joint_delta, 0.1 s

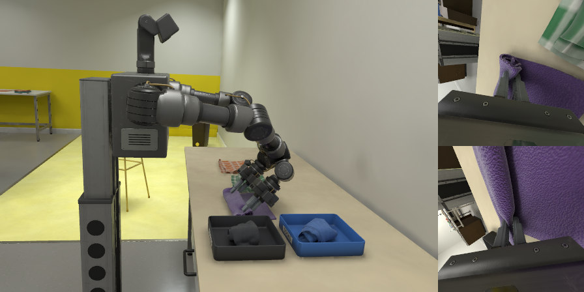R joints 85 -14 -142 51 -71 63 -127, 438 -69 848, -68 -6 -73, 73 6 -68, 10. L joints 86 4 -131 70 -66 51 67, 422 129 849, -68 -6 -73, 73 6 -68, 11. Torso joints 776. Base. Camera 159 -1328 1385, 12 97 -22, 99 -12 5

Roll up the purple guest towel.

R510503503508496503499521 L508506507512495498504523
